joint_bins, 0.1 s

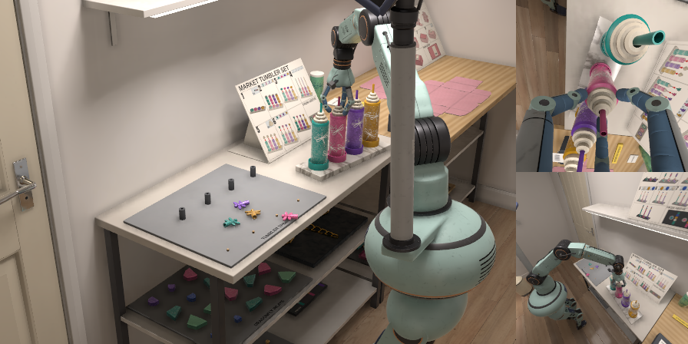R joints 43 44 68 5 62 -26, 464 -425 214, 3 -1 -100, 94 -33 3, 48, tips 0 -33 146, 28 16 146, -28 16 146. Torso joints 312. Base. Camera -618 1521 1057, 53 -72 -44, -81 -59 0

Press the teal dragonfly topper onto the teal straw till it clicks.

128 126 125 128 132 128 86 128 128 128 128 128 128 128 128 128 128 128 128 128
